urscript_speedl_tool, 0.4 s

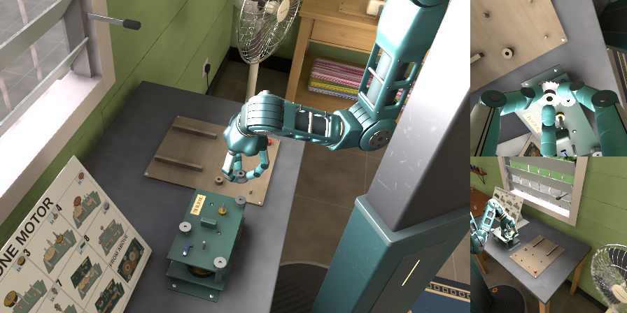R 81 754 722, 0 100 1, 31 1 -95, 23, tips 0 -17 151, 19 11 152, -18 10 153. Base. Camera 892, 6 70 71, 100 -9 0

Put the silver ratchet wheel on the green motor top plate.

speedl(in_tool([-0.154, 0.170, -0.021, -0.02, 0.01, -0.59]), a=5)
rq_move(240)
set_thumb([0.000, 0.000, 0.000])
set_index([0.000, 0.000, 0.000])
set_middle([0.000, 0.000, 0.000])
set_base([0.000, 0.000, 0.000])
